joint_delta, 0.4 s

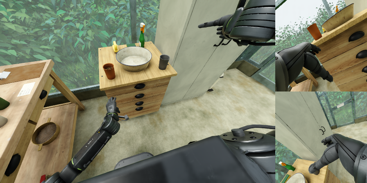R joints 24 121 -3 136 -123 72 -11, 451 -402 532, 92 7 -38, 4 -99 -9, 81, tips 13 -10 103, 18 89 104, 3 90 105, -11 90 102, -24 88 86. L joints 9 20 -51 112 -35 -59 74, 482 27 91, 50 -19 -85, -87 -11 -48, 81, tips 12 10 103, 17 -90 104, 3 -90 105, -11 -90 102, -23 -86 87. Torso joints 752. Camera 125 -22 656, 60 -17 -78, -27 -96 0

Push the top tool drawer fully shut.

done
